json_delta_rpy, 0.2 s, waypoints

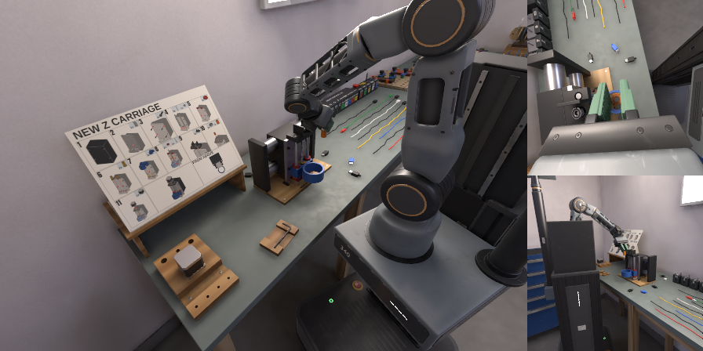R 37 -350 263, -68 -20 -71, -27 96 -1, 18. Base. Camera 509 241 637, -30 -74 -61, -90 43 -8

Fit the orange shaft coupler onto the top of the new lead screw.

{"arm": {"position": {"x": 25.2, "y": -28.9, "z": 33.1}, "rotation": {"roll": 0.0, "pitch": 0.0, "yaw": 2.0}, "grip": 0.00}}
